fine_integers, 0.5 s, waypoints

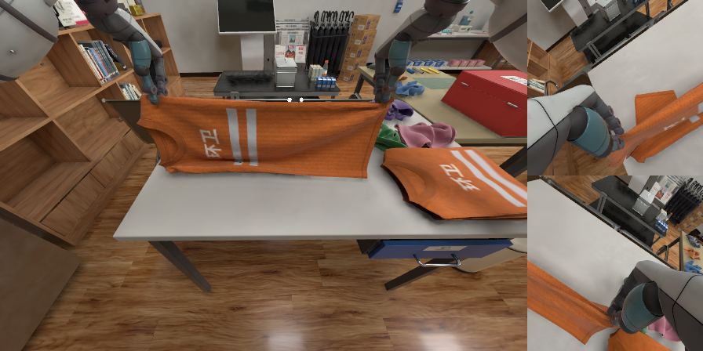R 737 -313 1035, -29 0 -96, 96 0 -29, 0, tips 17 49 153, 27 58 153, 6 64 154. L 737 286 1034, -31 0 -95, -95 0 31, 0, tips 23 -46 154, 32 -66 155, 6 -62 154. Base. Head 0 46. Camera 261 0 1220, 70 0 -72, 0 -100 0
73744,-31310,103459,-20641,-20569,3035,0,1671,4894,15264,2739,5799,15320,597,6419,15392,73718,28592,103383,20508,-20597,-3265,0,2319,-4590,15397,3207,-6553,15485,596,-6190,15417,0,0,0,-8,8001

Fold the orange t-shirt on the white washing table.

77973,-31296,100437,-20355,-20330,3636,0,2438,7559,14201,2871,4315,14684,690,5619,15012,77892,28646,100444,20237,-20319,-3695,0,2462,-7653,14143,2903,-4722,14629,660,-5328,14916,4,12,0,-15,7999
